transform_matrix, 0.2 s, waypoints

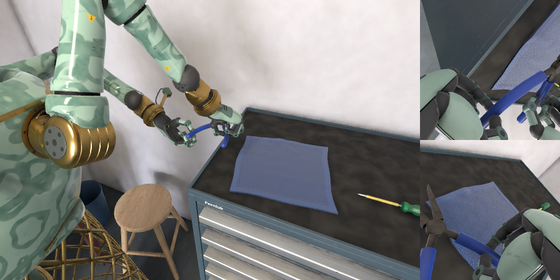R 360 -316 1059, 13 14 -98, 41 -91 -7, 1, tips 15 28 90, 16 46 91, 5 37 52. L 322 -242 1071, -10 -97 24, 11 23 97, 2, tips 15 -27 90, 16 -46 92, 6 -37 53. Camera -97 -507 1416, 71 38 -59, 44 -90 -4
right matrix: 0.903 0.410 0.126 0.360 0.394 -0.909 0.136 -0.316 0.170 -0.073 -0.983 1.059; gripper: 0.001; thumb: 0.015 0.028 0.090; index: 0.016 0.046 0.091; middle: 0.005 0.037 0.052
left matrix: 0.989 0.111 -0.102 0.322 -0.125 0.225 -0.966 -0.242 -0.084 0.968 0.237 1.071; gripper: 0.002; thumb: 0.015 -0.027 0.090; index: 0.016 -0.046 0.092; middle: 0.006 -0.037 0.053

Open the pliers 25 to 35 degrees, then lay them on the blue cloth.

right matrix: 0.904 0.410 0.123 0.360 0.393 -0.909 0.141 -0.316 0.170 -0.079 -0.982 1.059; gripper: 0.000; thumb: 0.018 0.048 0.078; index: 0.021 0.026 0.076
left matrix: 0.989 0.111 -0.102 0.323 -0.125 0.225 -0.966 -0.242 -0.084 0.968 0.236 1.071; gripper: 0.000; thumb: 0.015 -0.029 0.089; index: 0.016 -0.044 0.091
